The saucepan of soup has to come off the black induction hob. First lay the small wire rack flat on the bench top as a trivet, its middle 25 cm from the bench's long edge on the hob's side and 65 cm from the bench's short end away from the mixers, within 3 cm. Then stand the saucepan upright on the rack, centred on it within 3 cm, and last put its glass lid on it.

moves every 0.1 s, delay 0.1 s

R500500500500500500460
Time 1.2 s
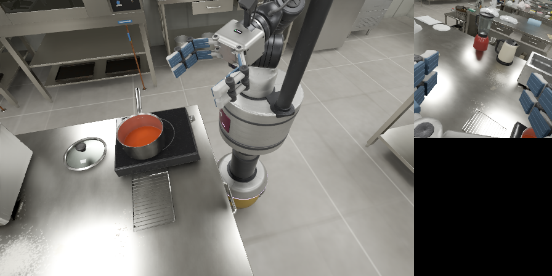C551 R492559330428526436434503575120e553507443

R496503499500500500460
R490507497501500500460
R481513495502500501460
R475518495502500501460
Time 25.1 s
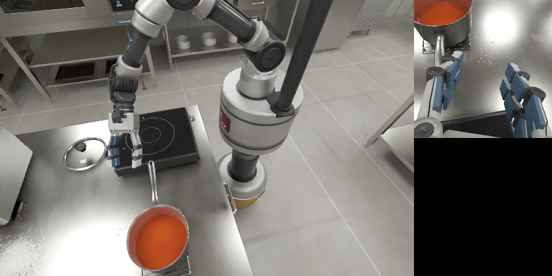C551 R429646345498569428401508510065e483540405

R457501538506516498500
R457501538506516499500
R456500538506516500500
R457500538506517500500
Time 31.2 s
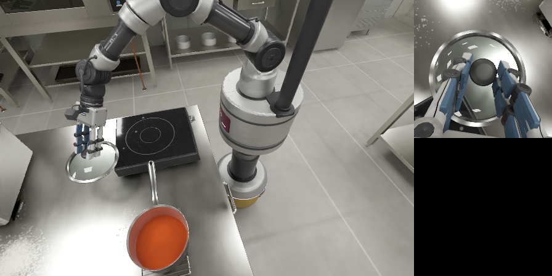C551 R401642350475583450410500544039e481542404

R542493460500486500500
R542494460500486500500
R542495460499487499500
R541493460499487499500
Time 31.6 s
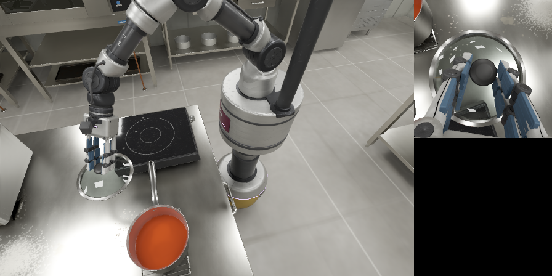C551 R418640334485583446403499526039e488538397

R542493460500487500500
R542491460500487500500
R542491460500488500500
R541492461499489500500
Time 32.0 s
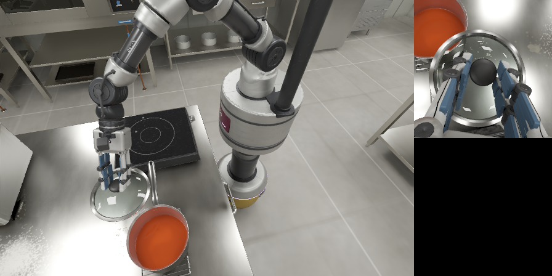C551 R435637318495583444400500508039e494535390

R540493462499490500500
R538495464500490499500
R534498467500492500500
R529504472499494500500
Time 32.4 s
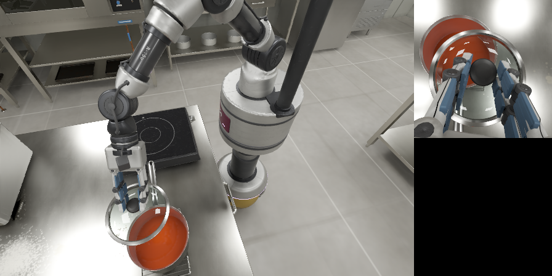C551 R452634303504583444400500493039e500534383

R524508477499496500500
R517510484500497500500
R511511490
R506509495
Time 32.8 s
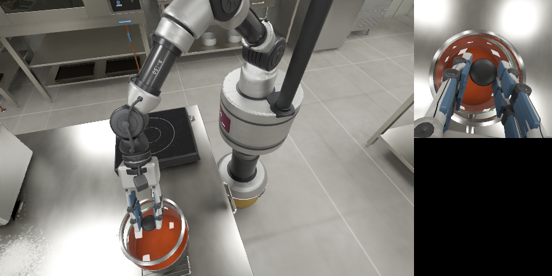C551 R462637293507583444401500486039e503536377

hold
hold
hold
hold
hold
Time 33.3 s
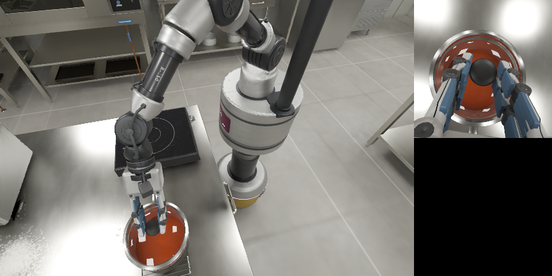C551 R464640291508583444401500486039e503538375

R500500500
R500502500
R500505500
R500505500
R500505500
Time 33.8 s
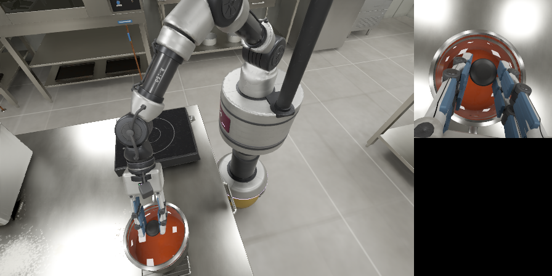C551 R464641291507583444401500486039e503538375

R500505500
R500505500
R500505500
R500505501
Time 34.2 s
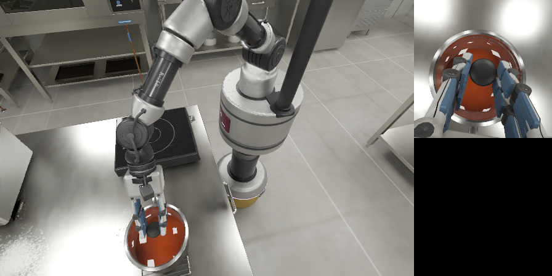C551 R464644291508583444401500486039e502540374

R500505501
R500505501
R500505500
R500506500
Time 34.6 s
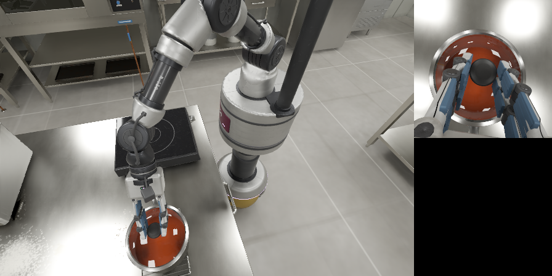C551 R464646291508583444401499486039e502541374

R500499500
hold
hold
hold
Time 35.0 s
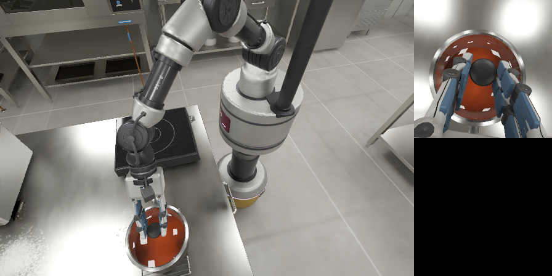C551 R463646291508583444401500486039e502541374

hold
hold
R500500500500500500526
hold
hold
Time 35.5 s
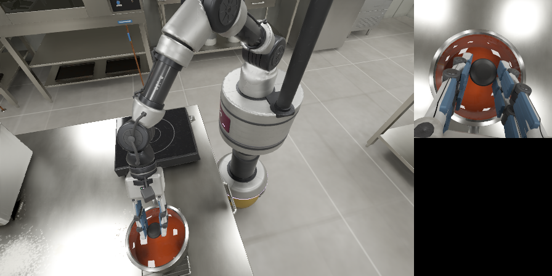C551 R464646291507583444401499486039e502541374

hold
hold
hold
R500498501
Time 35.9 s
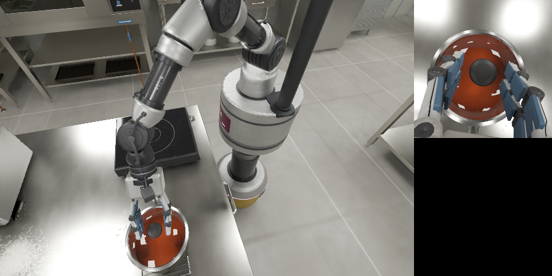C551 R464646291507583444401499486065e502541374

R500492503
R499485506
R499478509
R499472511
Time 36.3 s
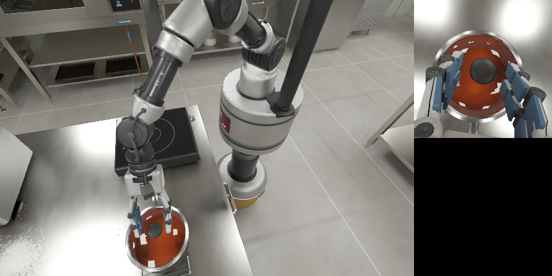C551 R463643292507583444401499486065e503539375

R498467513500500499500
R498465514
R498467514
R499472512500500500500
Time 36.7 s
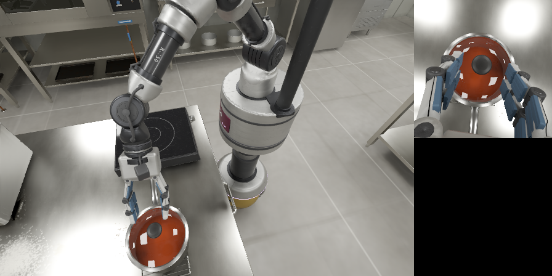C551 R463630297508583444401500486065e506531382

R499480508
R499486506
R499493503
hold
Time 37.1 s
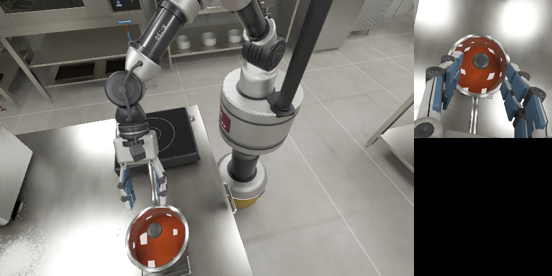C551 R462621301508583444401500486065e508526386

hold
hold
hold
hold
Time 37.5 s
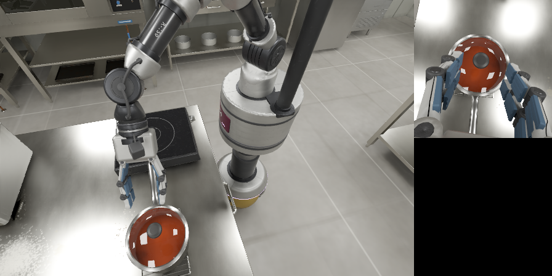C551 R462620302508583444401500486065e509526387

hold
hold
hold
hold
